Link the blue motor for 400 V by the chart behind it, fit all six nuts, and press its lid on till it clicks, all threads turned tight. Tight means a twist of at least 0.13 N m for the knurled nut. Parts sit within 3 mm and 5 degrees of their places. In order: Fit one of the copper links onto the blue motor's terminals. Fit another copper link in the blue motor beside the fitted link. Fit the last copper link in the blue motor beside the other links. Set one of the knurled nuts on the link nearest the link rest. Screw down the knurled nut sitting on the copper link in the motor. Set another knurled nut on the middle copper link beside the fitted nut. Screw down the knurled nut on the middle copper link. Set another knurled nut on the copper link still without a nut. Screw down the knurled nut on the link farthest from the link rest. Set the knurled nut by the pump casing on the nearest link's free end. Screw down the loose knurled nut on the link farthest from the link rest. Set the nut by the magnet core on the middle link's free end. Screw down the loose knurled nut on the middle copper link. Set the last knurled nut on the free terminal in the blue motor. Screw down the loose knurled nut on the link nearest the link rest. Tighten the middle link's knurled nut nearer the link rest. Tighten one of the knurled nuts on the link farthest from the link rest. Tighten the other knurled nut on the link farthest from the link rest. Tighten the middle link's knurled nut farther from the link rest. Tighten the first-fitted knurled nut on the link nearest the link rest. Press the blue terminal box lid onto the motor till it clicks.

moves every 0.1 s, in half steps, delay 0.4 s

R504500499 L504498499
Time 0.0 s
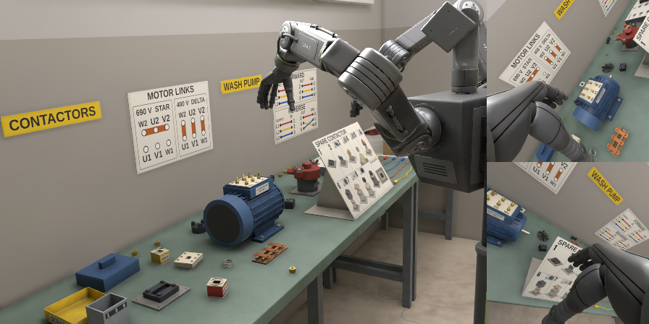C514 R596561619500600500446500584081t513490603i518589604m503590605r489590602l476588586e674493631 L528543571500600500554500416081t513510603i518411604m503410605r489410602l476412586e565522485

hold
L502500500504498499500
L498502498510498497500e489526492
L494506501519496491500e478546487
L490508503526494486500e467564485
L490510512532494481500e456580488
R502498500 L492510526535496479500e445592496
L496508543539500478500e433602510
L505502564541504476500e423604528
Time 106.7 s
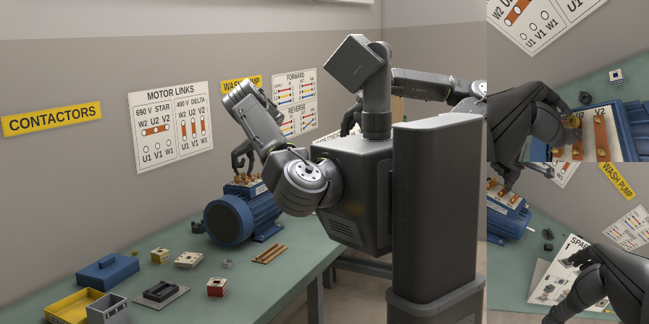C514 R588577621500600500446500584081t513490603i518589604m503590605r489590602l476588586e674552595 L500602627500600501599500489013t513478604i513443606m505463562r491467555l482467550e505537553

L499498496500502500500t500495500i500503499
L499498496500524500500t500497499i501507498
L500498498500564500500t501492498i502511497m500500498r500499499l500500499
L499498496500600500500t501488496i503516495m500500497r500500497l501500498e417490448
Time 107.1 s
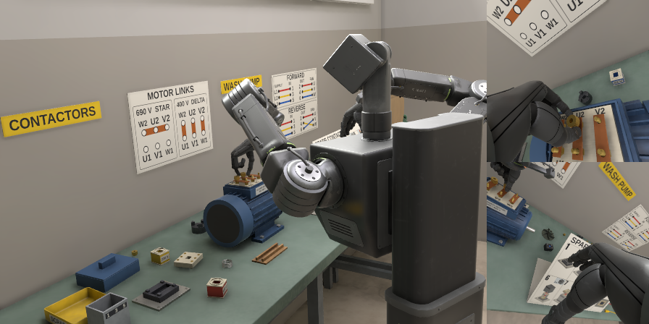C514 R588577622500600500446500584081t513490603i518589604m503590605r489590602l476588586e674552595 L500602627500600501599500489007t512475605i513447606m505463563r491467555l482467550e505537553

L501498496500622500500t501487496e381518437
L501498496502630500500m500500497r500500498l501500498
L500498498502632500500r500500498l500500498
L502498498502632500500t501489496m500500497r500500498
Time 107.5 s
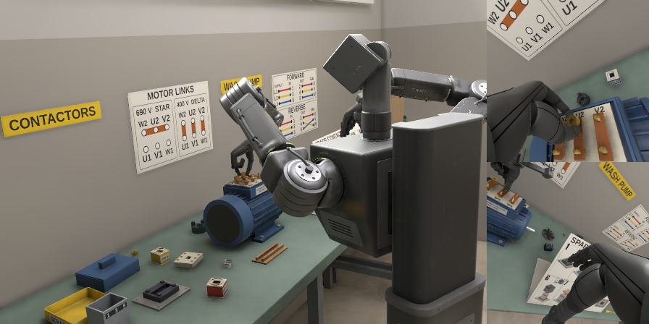C514 R588577622500600500446500584081t513490603i518589604m503590605r489590602l476588586e674552595 L499602627500600500596500470006t513474605i513449606m505463562r491466555l482467549e499535548

L501498496502632500500r500500498l500500498
L499498496502632500500
L499498496502632500500m500500498r500500498l500499498
L497498496504632499500
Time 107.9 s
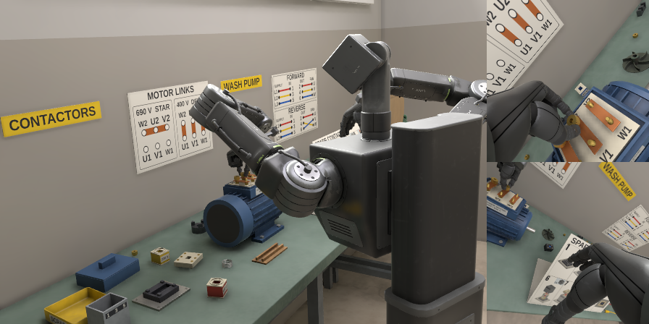C514 R588577621500600500446500584081t513490603i518589604m503590605r489590602l476588586e674552595 L499602627500600499543499410005t512473604i514448606m505463558r492467551l482467546e480541538

L498498498502632498500
L498498498502632498500t503489497m500500498r500499499l500499499e520576554
L499498496502634498500
L501498496502612498500e559530572
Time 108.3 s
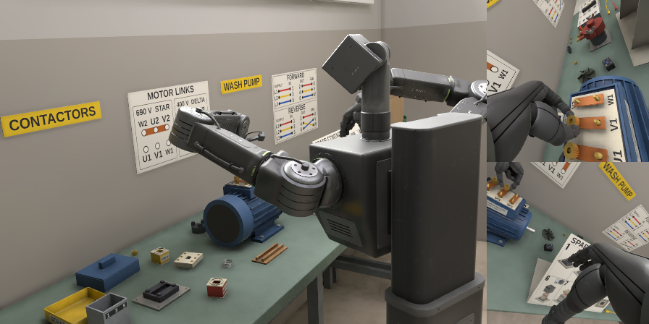C514 R588577622500600500446500584081t513490603i518589604m503590605r489590602l476588586e674552595 L500602627498600499471499404005t512473604i514448606m505463556r492467549l482466544e470555535

L503498495501572496500
L501498494502534498500t500489496m500499499r500499499l500500499
hold
hold
